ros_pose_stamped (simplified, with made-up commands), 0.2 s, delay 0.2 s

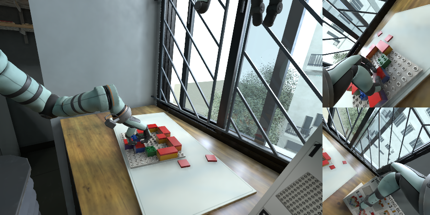R 468 -171 403, 0 0 -100, 100 0 0, 81, tips 13 -10 103, 18 89 104, 3 90 105. L 481 156 36, 1 0 -100, -99 12 -1, 5, tips 14 -27 89, 15 -52 89, 5 -36 62. Camera 296 -316 356, 47 82 -33, 88 -48 5
right_pose: {position: {x: 0.4681, y: -0.1707, z: 0.4026}, orientation: {x: -0.707, y: -0.707, z: 0.001, w: 0.001}}
right_gripper: {position: 0.0806}
right_thumb: {thumb_x: 0.0126, thumb_y: -0.0103, thumb_z: 0.1033}
right_index: {index_x: 0.0178, index_y: 0.0890, index_z: 0.1043}
right_middle: {middle_x: 0.0034, middle_y: 0.0896, middle_z: 0.1053}
left_pose: {position: {x: 0.4808, y: 0.1559, z: 0.0360}, orientation: {x: -0.663, y: 0.749, z: -0.002, w: 0.004}}
left_gripper: {position: 0.0051}
left_thumb: {thumb_x: 0.0142, thumb_y: -0.0265, thumb_z: 0.0885}
left_index: {index_x: 0.0152, index_y: -0.0521, index_z: 0.0893}
left_middle: {middle_x: 0.0054, middle_y: -0.0363, middle_z: 0.0624}

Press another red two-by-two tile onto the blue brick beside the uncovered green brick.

right_pose: {position: {x: 0.4697, y: -0.1706, z: 0.4023}, orientation: {x: -0.707, y: -0.707, z: 0.001, w: 0.001}}
left_pose: {position: {x: 0.4807, y: 0.1560, z: 0.0312}, orientation: {x: -0.662, y: 0.749, z: 0.003, w: 0.002}}
left_gripper: {position: 0.0014}
left_thumb: {thumb_x: 0.0152, thumb_y: -0.0286, thumb_z: 0.0896}
left_index: {index_x: 0.0151, index_y: -0.0506, index_z: 0.0903}
left_middle: {middle_x: 0.0054, middle_y: -0.0363, middle_z: 0.0586}
